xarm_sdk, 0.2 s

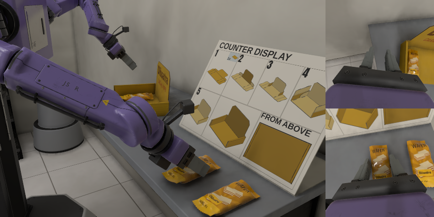R 590 -501 31, 64 36 -68, 49 -87 0, 54. L 452 217 108, 66 6 -75, 9 -100 0, 34. Base. Camera 462 -1072 386, 9 93 -35, 100 -10 0
right.set_servo_cartesian([589.9, -501.3, 31.4, 179.8, -47.1, 29.6])
right.set_gripper_position(493)
left.set_servo_cartesian([452.1, 217.2, 108.1, -179.7, -41.5, 5.0])
left.set_gripper_position(304)
base.move(0.0, 0.0, 0.0)

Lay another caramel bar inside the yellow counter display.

right.set_servo_cartesian([578.7, -464.5, 54.7, 179.8, -47.1, 27.8])
right.set_gripper_position(439)
left.set_servo_cartesian([451.6, 217.4, 108.4, -179.7, -41.5, 5.1])
